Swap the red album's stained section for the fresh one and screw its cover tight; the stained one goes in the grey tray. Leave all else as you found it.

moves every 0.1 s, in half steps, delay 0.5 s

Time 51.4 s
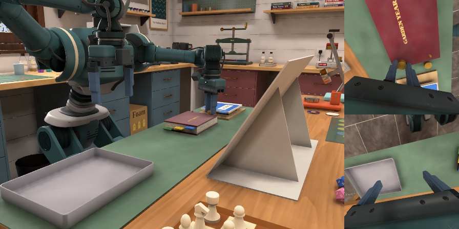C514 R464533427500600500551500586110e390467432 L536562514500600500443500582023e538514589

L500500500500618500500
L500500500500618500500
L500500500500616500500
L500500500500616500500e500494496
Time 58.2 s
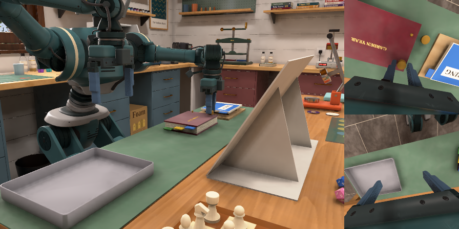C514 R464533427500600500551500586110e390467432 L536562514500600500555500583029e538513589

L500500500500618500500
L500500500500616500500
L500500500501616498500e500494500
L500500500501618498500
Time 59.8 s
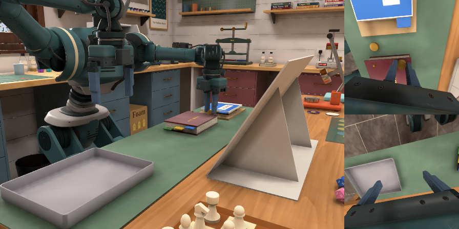C514 R464533427500600500551500586110e390467432 L536562514500600500574500432023e538512589

L500500500498382499500e500500500
L500500500498382499500
L500500500499382502500
L500500500499382502500e500502500
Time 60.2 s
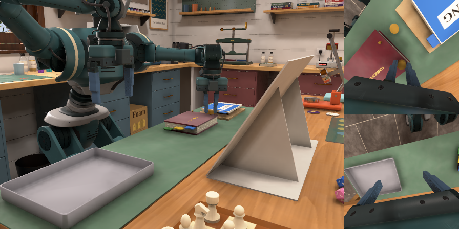C514 R464533427500600500551500586110e390467432 L536562514500600501599500516023e538512589

L500500500500382500500
L500500500498384499500
L500500500498384499500e501500503
L500500500500382500500
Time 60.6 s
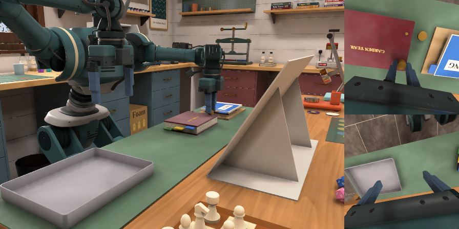C514 R464533427500600500551500586110e390467432 L537562514500600500549500587023e538513589

L500500500500382500500
L500498500498390499500
L500498500498432499500e501496503
L500496500500476500500
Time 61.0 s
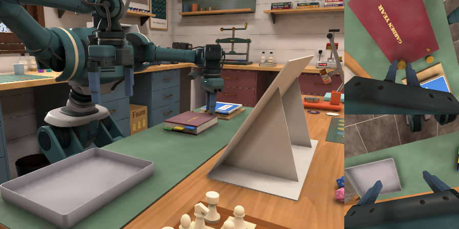C514 R464533427500600500551500586110e390467432 L536562514500600500463500593023e538514589

L500492500
L498492499
L500494500
L500498500
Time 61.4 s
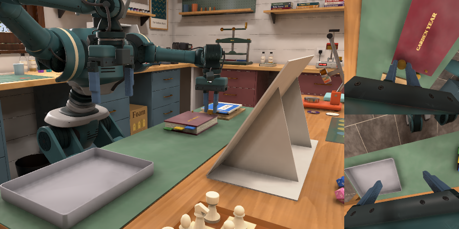C514 R464533427500600500551500586110e390467432 L536561514500600500406500533023e538514590

hold
L500500500
L502498501500502500500
L505494508500508500500
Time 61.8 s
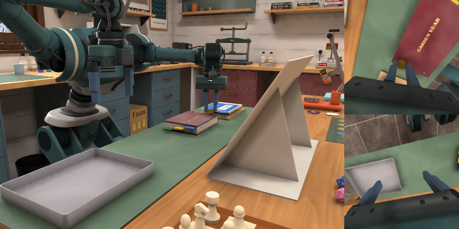C514 R464533427500600500551500586110e390467432 L536560514500600500405500532023e538513590

L509490515500514500500
L517492530500518500500
L522500540500520500500
L521516537502520501500
L518530528503518499500
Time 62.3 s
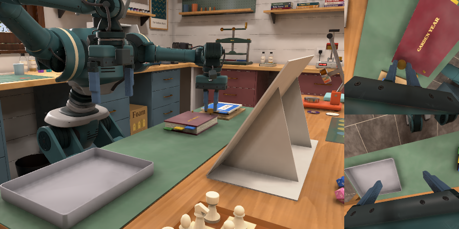C514 R464533427500600500551500586110e390467432 L537560515500600500406500533023e538513590

L511538516
L503538507
L500534500
L500528500
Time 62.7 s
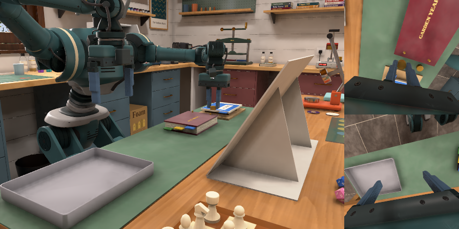C514 R464533427500600500551500586110e390467432 L540559521500600499411500546023e538513596

L500520500
L500512500500502500513
L500506500
hold
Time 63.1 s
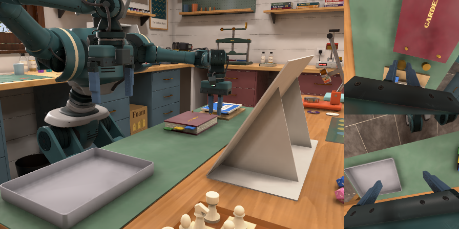C514 R464533427500600500551500586110e390467432 L542567524500600501414500551023e537516599

hold
hold
hold
hold
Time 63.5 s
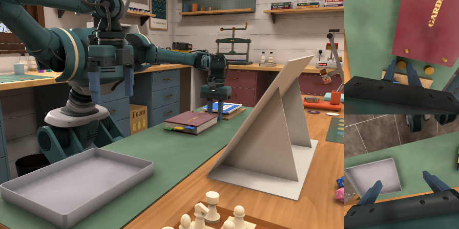C514 R464533427500600500551500586110e390467432 L542571524500600501415500552034e537518599

R497498498
R494498494
R490496489499502497500
R484494485e479502503
R478494483501502498500e476502504
R476494482499502497500e472506503
R472494477499502497500e467510503 L500502500
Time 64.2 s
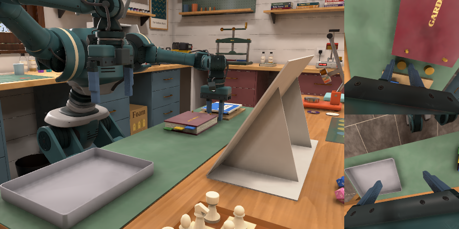C514 R464533427500600500551500586110e390467432 L542571524500600501415500552036e537518599

R467494477500502496500e465514503
R467496477502502497500e460518503
R466500478503502495500e460522503
R465502480503500495500e457526503
